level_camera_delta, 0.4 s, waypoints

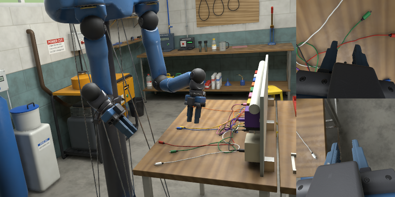R -110 429 1084, 64 73 -23, -33 0 -94, 28. L 173 523 1401, -20 96 -20, -71 0 71, 34. Base. Camera 681, -3 27 96, 100 10 0

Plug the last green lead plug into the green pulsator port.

R500500500 L435546486500562500500 B500500500
